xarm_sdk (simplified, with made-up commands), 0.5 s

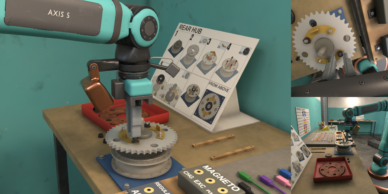R 497 143 118, 0 0 -100, -15 -99 0, 19. Base. Camera 180 -513 438, 44 84 -32, 89 -46 0
arm.set_servo_cartesian([496.9, 142.7, 118.0, 179.8, 0.2, -8.6])
arm.set_gripper_position(149)
base.move(0.0, 0.0, 0.0)

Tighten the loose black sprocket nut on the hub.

arm.set_servo_cartesian([487.9, 166.7, 118.6, 180.0, 0.2, -74.2])
arm.set_gripper_position(103)
base.move(-0.1, -0.1, 0.0)
